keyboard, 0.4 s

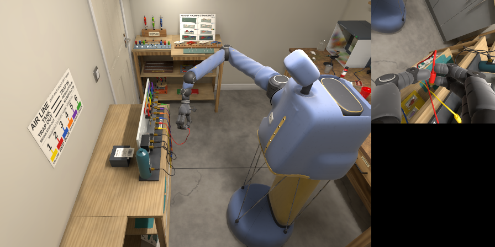R -11 1158 1166, -4 79 -61, -52 -54 -66, 5, tips 0 -16 158, 15 9 160, -15 13 160. Base. Camera 2076, 0 69 73, 100 0 0

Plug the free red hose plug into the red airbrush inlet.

> a17 r72 s13 i18 q18 j6 x5
